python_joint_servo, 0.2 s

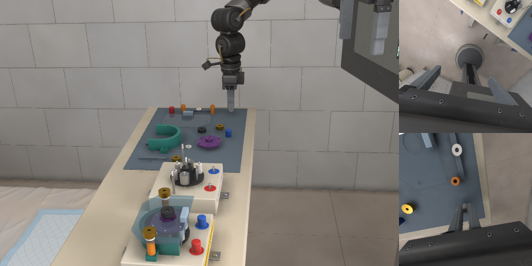R joints 96 82 -122 113 -65 -9 -43, 341 -533 31, 1 0 -100, -31 -95 0, 13. L joints 143 27 -83 144 -59 51 -135, 256 141 403, 0 0 -100, 0 -100 0, 110. Torso joints 828. Base. Camera 684 932 623, -14 -90 -42, -98 18 -4
right.servo_j([1.675, 1.423, -2.135, 1.967, -1.130, -0.165, -0.753])
right.gripper.move(0.013)
left.servo_j([2.504, 0.471, -1.444, 2.511, -1.037, 0.888, -2.356])
left.gripper.move(0.110)
torso.move(0.828)
base.move(0.000, 0.000, 0.000)

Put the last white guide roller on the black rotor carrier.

right.servo_j([1.680, 1.361, -2.108, 2.023, -1.169, -0.168, -0.634])
right.gripper.move(0.000)
left.servo_j([2.502, 0.473, -1.446, 2.510, -1.041, 0.886, -2.362])
